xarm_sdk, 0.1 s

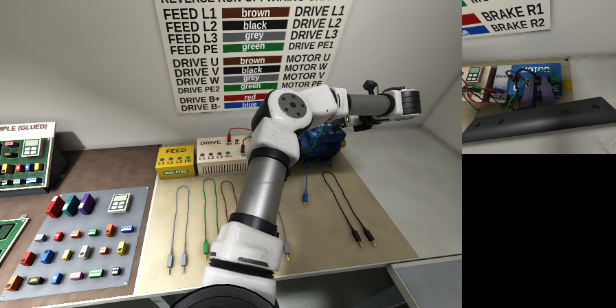R 817 -444 190, 70 15 -70, 22 -98 1, 11. Base. Head -6 43. Camera 253 -8 608, 72 -7 -69, -10 -100 0
arm.set_servo_cartesian([817.3, -443.8, 189.6, 178.9, -45.8, 13.3])
arm.set_gripper_position(87)
base.move(0.0, 0.0, 0.0)
head.move(-5.7, 43.5)

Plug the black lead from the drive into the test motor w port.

arm.set_servo_cartesian([830.7, -440.1, 188.6, 178.9, -46.0, 13.2])
arm.set_gripper_position(3)
